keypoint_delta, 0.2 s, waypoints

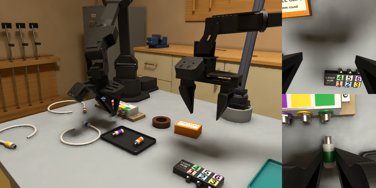R -93 275 687, 18 97 18, 73 -1 -69, 13. L 155 206 518, -1 100 -2, 76 -1 -65, 66. Camera 315, 0 29 96, 100 0 0

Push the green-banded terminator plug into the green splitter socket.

R502507504508499493493499507 L500500500
